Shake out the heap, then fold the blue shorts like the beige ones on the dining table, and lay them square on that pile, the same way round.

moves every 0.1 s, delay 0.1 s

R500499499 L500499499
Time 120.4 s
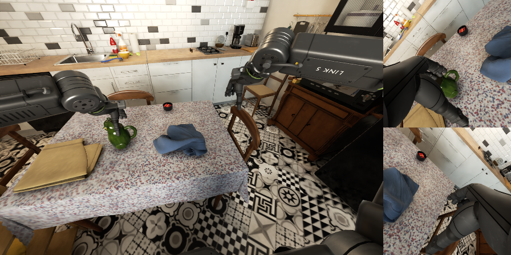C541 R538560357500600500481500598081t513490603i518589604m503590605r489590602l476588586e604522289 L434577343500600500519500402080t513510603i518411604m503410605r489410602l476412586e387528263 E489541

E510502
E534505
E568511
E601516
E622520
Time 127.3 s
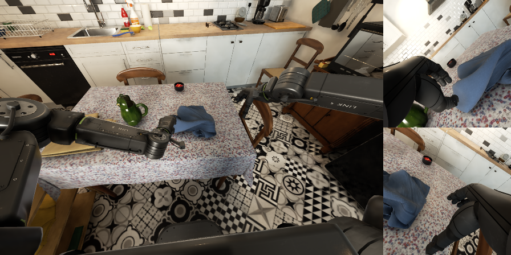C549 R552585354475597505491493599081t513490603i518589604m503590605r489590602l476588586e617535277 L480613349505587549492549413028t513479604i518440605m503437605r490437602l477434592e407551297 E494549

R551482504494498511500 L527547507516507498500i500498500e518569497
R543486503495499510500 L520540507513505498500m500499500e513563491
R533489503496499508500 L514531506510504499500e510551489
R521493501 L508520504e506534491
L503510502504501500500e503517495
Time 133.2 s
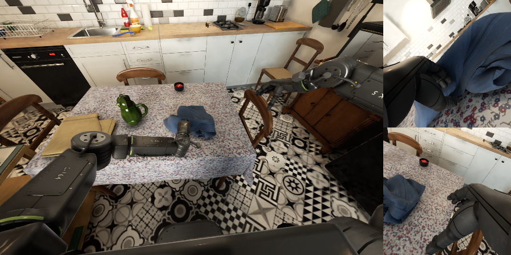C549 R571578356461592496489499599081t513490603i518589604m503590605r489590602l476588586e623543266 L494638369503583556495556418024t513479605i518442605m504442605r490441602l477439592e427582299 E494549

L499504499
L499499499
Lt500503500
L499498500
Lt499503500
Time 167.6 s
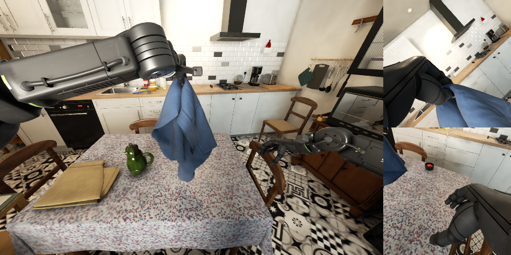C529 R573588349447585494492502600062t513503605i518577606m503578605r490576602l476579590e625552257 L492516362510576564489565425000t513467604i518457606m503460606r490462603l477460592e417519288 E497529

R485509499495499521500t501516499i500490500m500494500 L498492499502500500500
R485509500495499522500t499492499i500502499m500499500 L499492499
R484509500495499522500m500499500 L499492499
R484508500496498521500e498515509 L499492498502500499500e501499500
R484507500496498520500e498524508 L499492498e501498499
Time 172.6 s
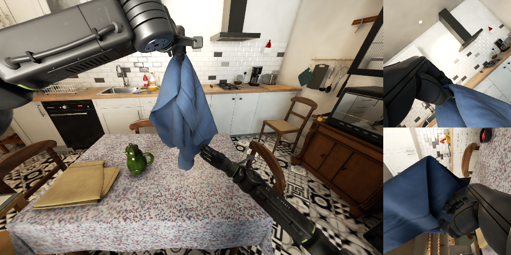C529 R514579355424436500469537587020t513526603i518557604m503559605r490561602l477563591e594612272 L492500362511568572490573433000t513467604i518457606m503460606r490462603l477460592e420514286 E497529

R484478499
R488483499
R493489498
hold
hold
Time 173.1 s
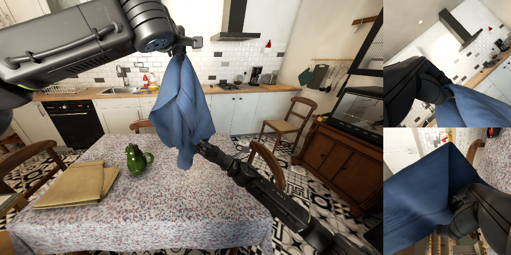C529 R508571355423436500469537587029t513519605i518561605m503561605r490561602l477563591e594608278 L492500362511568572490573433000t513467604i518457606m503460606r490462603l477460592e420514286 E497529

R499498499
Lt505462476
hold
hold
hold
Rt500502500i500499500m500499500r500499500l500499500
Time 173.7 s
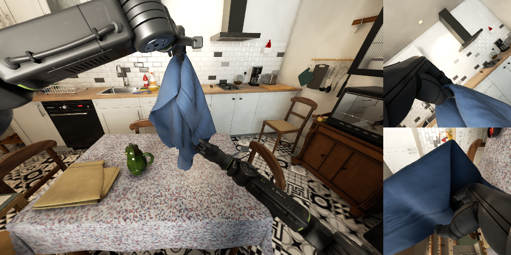C529 R507571355423436500469537587029t513519605i518561605m503561605r490561602l477563591e594607278 L492500362511568572490573433000t513467604i518457606m503460606r490462603l477460592e420514286 E497529

R499498499t500506500i500495500m500495500r500495500l500494500
R498497499r500495500
R497496499t500505500i500495500m500495500r500495500l500495500
R497496499499500500500t500504500i500495500m500495500r500495500l500495500
Rt500504500i500495500m500495500r500495500l500495500
Rt500505500i500495500m500495500r500495500
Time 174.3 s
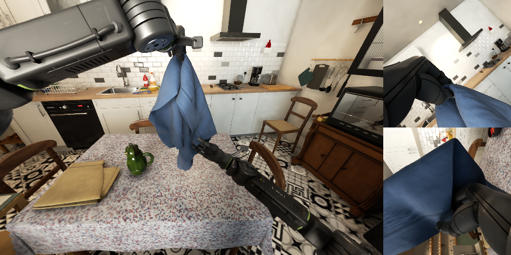C529 R507570355423436500469537587015t513526605i518554605m503554605r490554602l477556591e594607279 L492500362511568572490573433000t513467604i518457606m503460606r490462603l477460592e420514286 E497529

R499499498500500500500t499505500i500495500m500495500r500495500l500496500
Rt499505500i500495500m500495500r500495500l500496500
Rt500505500i500494500m500495500r500494500l500496500
Rt500505500i500494500m500495500r500494500l500496500
Rt500506500i500494499m500494500r500494500l500496500
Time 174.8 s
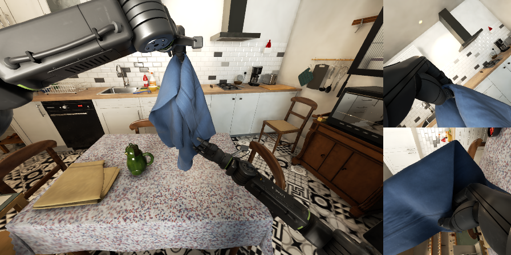C529 R506570355423436500469538587002t513532605i518547606m503546606r490546603l477549591e594606279 L492500362511568572490573433000t513467604i518457606m503460606r490462603l477460592e420514286 E497529

Rt500508499i500492498m500494499r500494500l500496500
Rt500508499m500493499r500495499l500496500
Rt501515496i499492498m500496498l500494500
Rt503531487i497483493m501491495
Rt507545474i496476487m502487492r500499500
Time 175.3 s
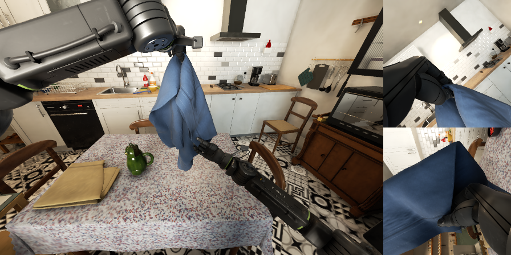C529 R506570355423436500469538587000t512532606i519544606m503543607r489539602l476542592e594606279 L492500362511568572490573433000t513467604i518457606m503460606r490462603l477460592e420514286 E497529

Rt507547471i496474486m502485492
hold
Rt508545472
hold
hold
hold
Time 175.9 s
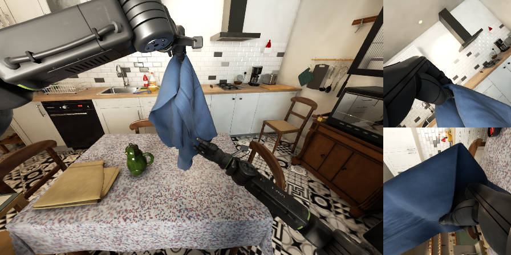C529 R506570355423436500469538587000t512535606i518543606m502543607r489538602l477540591e594606279 L492500362511568572490573433000t513467604i518457606m503460606r490462603l477460592e420514286 E497529

R505495498502500498500 L498500498
R511490496504499496500 L497501498499500500500
R520483495507499494500 L495504497498500500500
R527478493510498491500 L494506496497500500500
R533473493512498489500e529469496 L492507496496500500500
R536469492514497487500e530465495 L491508496495500501500
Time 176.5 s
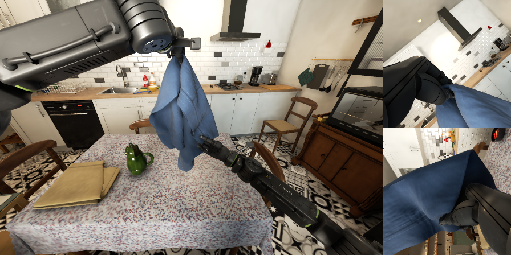C529 R511566354420440496470534589000t512535606i518543606m502543607r489538602l477540591e599602278 L491501362511569571490572431000t513467604i518457606m503460606r490462603l477460592e419515286 E497529

R536466492514497487500e528463496 L490509496495500501500
R534465493515497487500 L490510496495500501500
R530466494515497486500 L489510496495500501500
R526466496515497486500 L489510496495500501500
R522467498515498485500 L489510496494500501500
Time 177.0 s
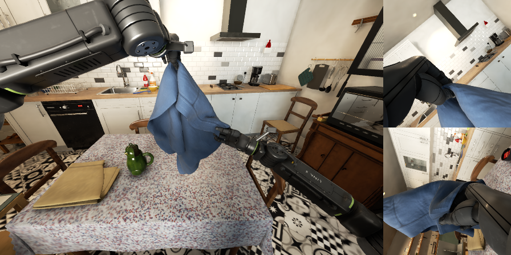C529 R524554351411457483471522593000t512535606i518543606m502543607r489538602l477540591e610588276 L488505361510574567489567427000t513467604i518457606m503460606r490462603l477460592e416516286 E497529

R519467499515499485500 L490510496494500501500
R516467499514500485500 L490510496495500501500
R515468499514501485500 L490510495495500500500
R513468499513502485500 L489510495495500500500
R512468500514502485500 L489509495495500501500
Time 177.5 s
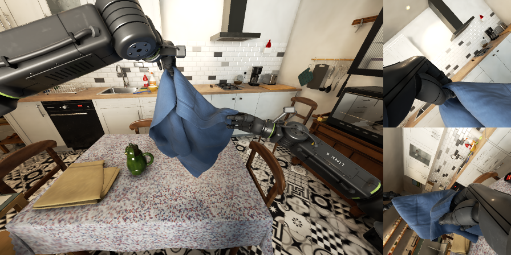C529 R532543350405479475473509596000t512535606i518544606m502543607r489538602l477540591e613577277 L484510360509579561488562422000t514467604i518457606m503460606r490462603l477460592e413518285 E497529

R511468500514502484500 L489509496495500501500
R510468500514502484500 L490510496495500501500
R509469500513502484500 L490510496494500501500
R508469500513502485500 L490510496494500501500e494502497
R507469501514502485500 L489510496495500501500e494502497
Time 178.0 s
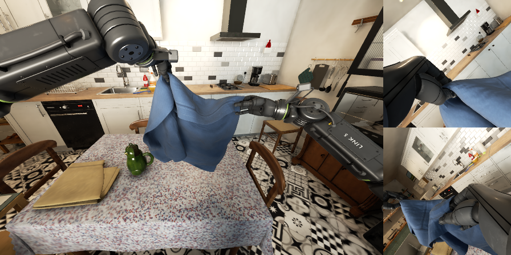C529 R536532351403504476476497597000t512536605i518544606m502543607r489538602l477540591e614568280 L481514359509583556488556418000t514467604i518457606m503460606r490462603l477460592e410519284 E497529

R505470501514502485500 L489510496495500501500e493502497
R503471502513502485500 L490509496495500501500e494501497
R502474502512502486500 L491509496495500500500e495499496
R501479502510501489500 L492507497496500500500e496497495
R500484501508501491500 L494505497e497496494
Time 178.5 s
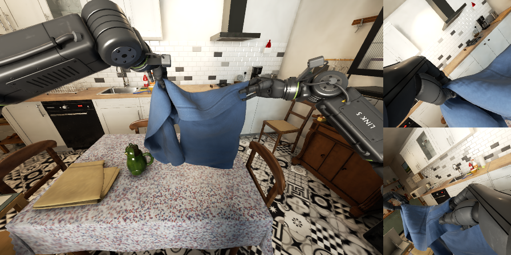C529 R539522352406527481477485596000t512536605i518544606m502543607r489538602l477540591e611560284 L477518358508587550487550415000t514467604i518457606m503460606r490462603l477460592e407520283 E497529

R499489500
hold
hold
hold
hold
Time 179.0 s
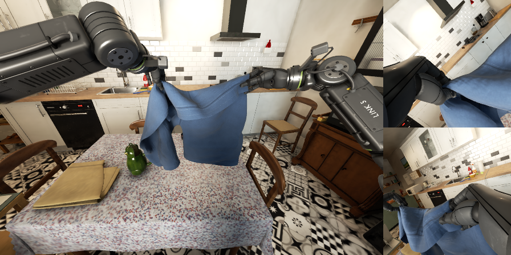C529 R539518353408535484476480595000t512536605i518544606m502543607r489538602l477540591e610556286 L476520357508588548487548413000t514467604i518457606m503460606r490462603l477460592e406518281 E497529

L499500498t505464479i497523488m502512493r499498500l499499500
Lt502481491i499508496m501499498r499493501l496490502
Lt499511501i500484501m500475502r498473502l497475502
Lt499529500i499473500m500470500r498467500l500470500
Lt499533500i499471498m501470498r501473499l502477499
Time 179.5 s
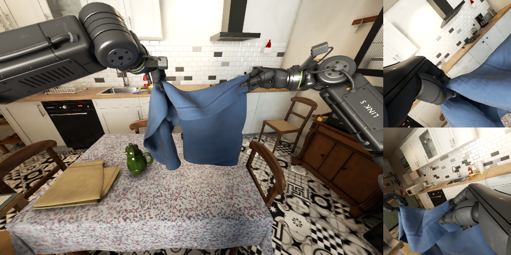C529 R539518353408535484476480595000t512536605i518544606m502543607r489538602l477540591e610556286 L476520357508588548487548413000t513466604i519453606m503453607r488453604l474450594e406518281 E497529

L499499499t500528498i499480498m501485497r502486498l501488498
Lt500510499i500492499r502494499l502493498
Lt500501500i500499500m500499500
Lt500496501r500499499
hold
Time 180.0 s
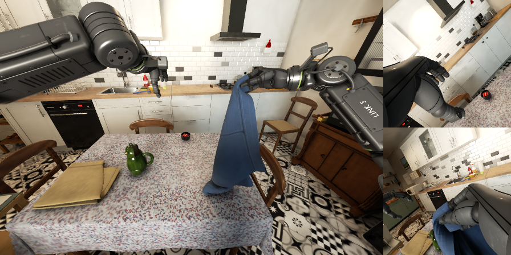C529 R539518353408535484476480595000t512536605i518544606m502543607r489538602l477540591e610556286 L476520357508588548487548413060t513499604i518425605m504426605r490426603l476425592e406518281 E497529

hold
hold
R499498499501500499500 L497498497
R498496499502501498500 L492494493
R497492499504501495500 L487491490499500500500
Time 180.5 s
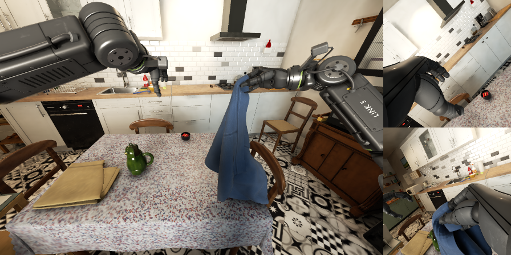C529 R539518353408536484476480595000t512536605i518544606m502543607r489538602l477540591e610556286 L476520357508588548487548413057t513496605i518426605m504426605r489425602l477424591e406519281 E497529

R496488499506502492500 L481492487497501497500
R495484499508503488500 L477494486495502493500
R494480499509504486500 L474497486494503489500
R492478500510505484500 L472499486492504486500
R491476500511506484500 L471500486491505484500
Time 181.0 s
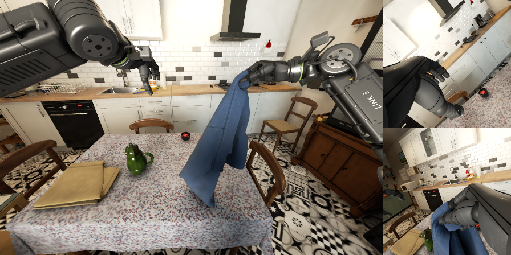C529 R538514354412547490476476594000t512536605i518544606m502543607r489538602l477540591e608551287 L469518353513589544488545412057t513496605i518426605m504426605r489425602l477424591e400520278 E497529

R490476500512507484500e489472504 L471502486491506483500
R489475499513507485500 L473503487491506483500
R489476499514508485500 L474505488490506483500
R489476499514508486500 L475508489490506483500e479519486
R489476500514508486500 L476511490490505483500
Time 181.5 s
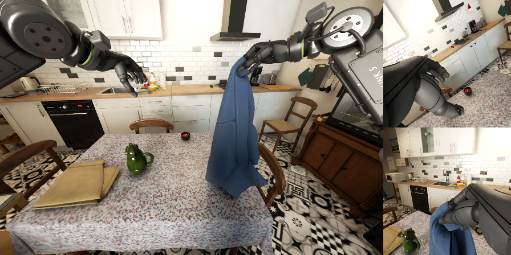C529 R535506355424564505478466591000t512536605i518544606m502543607r489538602l477540591e604541289 L460519348535588531490537408057t513496605i518426605m504426605r489425602l477424591e391528273 E497529

R487476500514508486500 L477514491490505483500
R487476499514509486500 L479517491491505483500
R486476499514509486500 L480521492491506483500
R486475499514509486500 L482525493491506483500
R485475499514508486500 L484529494490506483500
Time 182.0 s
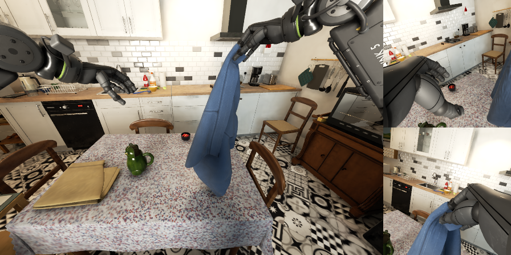C529 R531498356439575526480454586000t512537605i519544606m502543607r489538602l477540591e599532290 L452525345557581517491527404057t513496605i518426605m504426605r489425602l477424591e383537267 E497529

R485475500514508486500 L486534495490505483500
R484476500514508486500 L488540495490505483500
R483476500514508487500 L490544496491505484500
R484478500513508488500 L493547497491505484500
R485480499512507489500 L495545498492505486500
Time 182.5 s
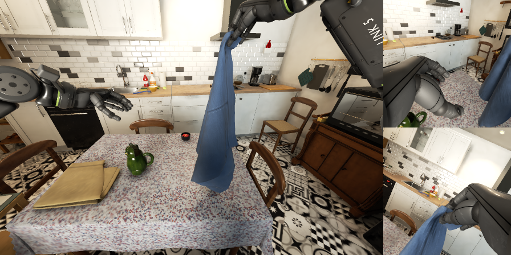C529 R525489357457578545479443579000t512537605i519544606m502543607r489538602l477540591e592523290 L447538343574567503489517402057t513496605i518426605m504426605r489425602l477424591e378548261 E497529

R488483499510506491500 L497540498493504488500
R491486499507505493500 L498531498495503492500
L500519498497502495500
L500509499
L501503499
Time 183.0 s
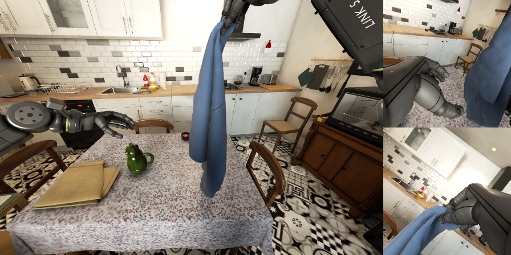C529 R521483358471576558478436574000t512537605i519544606m502543607r489538602l477540591e587517290 L446552342584554493486510402057t513496605i518426605m504426605r489425602l477424591e376556258 E497529

R502499498501500500500
hold
R501499498
hold
hold
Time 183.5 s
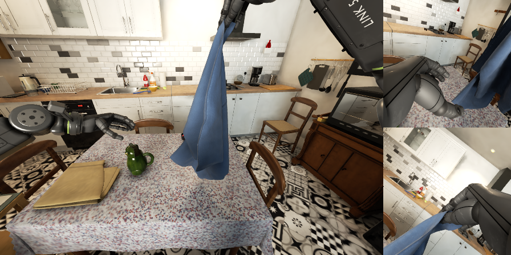C529 R521483358472576558478435573000t512537605i519544606m502543607r489538602l477540591e586517290 L446553342584554493485510402057t513496605i518426605m504426605r489425602l477424591e375556258 E497529

R502499498 L502499499
L503499499
hold
R502499498
hold
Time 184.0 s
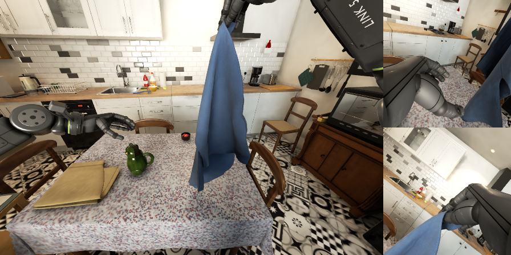C529 R521483358471576559478435573000t512537605i519544606m502543607r489538602l477540591e587517290 L446553342584554493485510402057t513496605i518426605m504426605r489425602l477424591e375556258 E497529

hold
hold
hold
hold
hold
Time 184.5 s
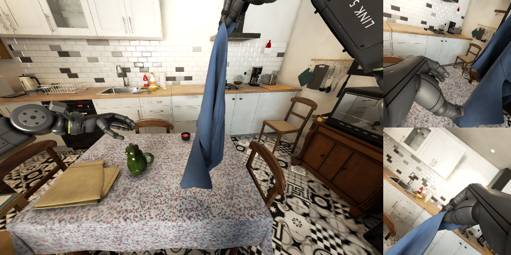C529 R521483358471576558478435573000t512537605i519544606m502543607r489538602l477540591e587518290 L446553342584554493485510402057t513496605i518426605m504426605r489425602l477424591e376556258 E497529

hold
hold
hold
hold
hold
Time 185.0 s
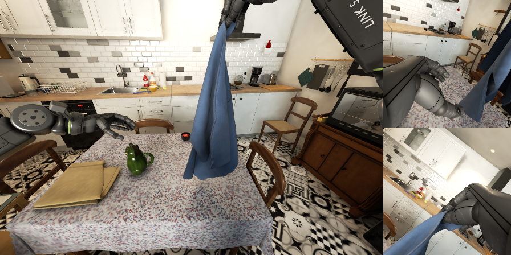C529 R521483358471576558478435573000t512537605i519544606m502543607r489538602l477540591e587518290 L446553342584554493485510402057t513496605i518426605m504426605r489425602l477424591e375556258 E497529

hold
hold
hold
hold
hold
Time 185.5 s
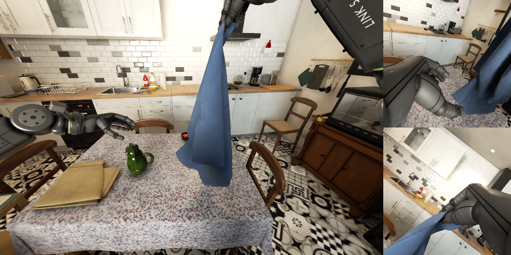C529 R521483358471576558478435573000t512537605i519544606m502543607r489538602l477540591e587518290 L446553342584554493485510402057t513496605i518426605m504426605r489425602l477424591e375556258 E497529

hold
hold
hold
hold
hold
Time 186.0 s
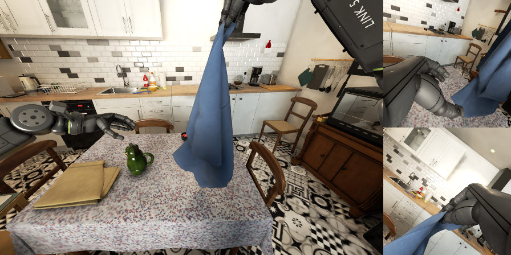C529 R521483358471576558478435573000t512537605i519544606m502543607r489538602l477540591e587518290 L446553342584554493485510402057t513496605i518426605m504426605r489425602l477424591e375556258 E497529

hold
hold
hold
hold
hold
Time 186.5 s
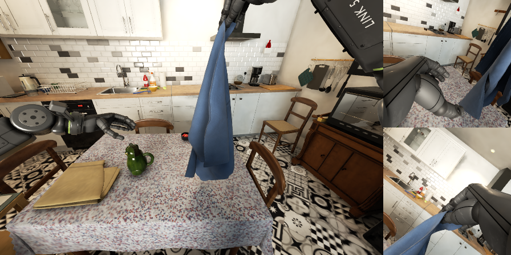C529 R521483358471576558478435573000t512537605i519544606m502543607r489538602l477540591e587518290 L446553342584554493485510402057t513496605i518426605m504426605r489425602l477424591e375556258 E497529

hold
hold
hold
hold
hold
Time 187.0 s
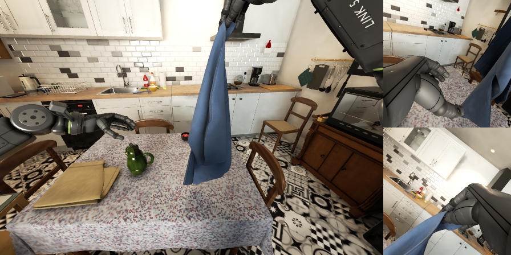C529 R521483358471576558478435573000t512537605i519544606m502543607r489538602l477540591e587518290 L446553342584554493485510402057t513496605i518426605m504426605r489425602l477424591e375556258 E497529

hold
hold
hold
hold
hold
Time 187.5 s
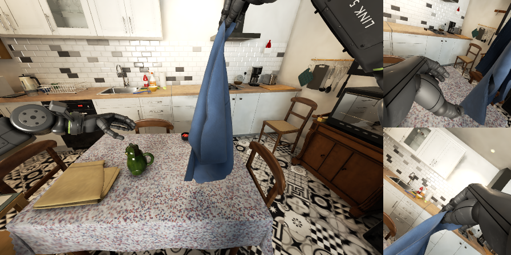C529 R521483358471576558478435573000t512537605i519544606m502543607r489538602l477540591e587518290 L446553342584554493485510402057t513496605i518426605m504426605r489425602l477424591e375556258 E497529

hold
hold
hold
hold
hold
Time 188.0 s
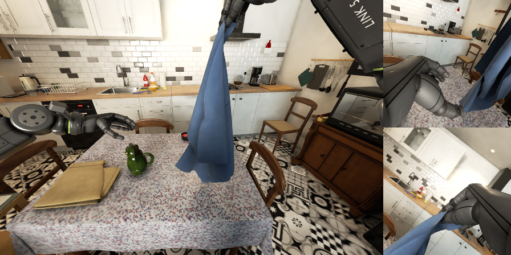C529 R521483358471576558478435573000t512537605i519544606m502543607r489538602l477540591e587518290 L446553342584554493485510402057t513496605i518426605m504426605r489425602l477424591e375556258 E497529

hold
hold
hold
hold
hold
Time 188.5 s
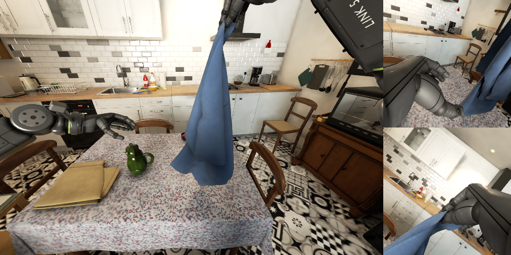C529 R521483358471576558478435573000t512537605i519544606m502543607r489538602l477540591e587518290 L446553342584554493485510402057t513496605i518426605m504426605r489425602l477424591e375556258 E497529

hold
hold
hold
hold
hold
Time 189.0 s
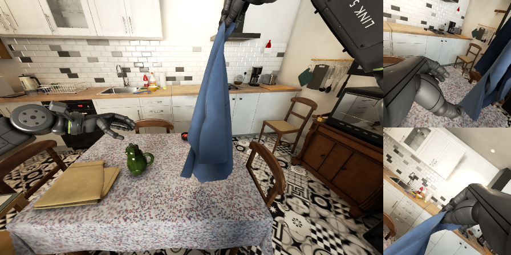C529 R521483358471576558478435573000t512537605i519544606m502543607r489538602l477540591e587518290 L446553342584554493485510402057t513496605i518426605m504426605r489425602l477424591e375556258 E497529

hold
hold
hold
hold
hold
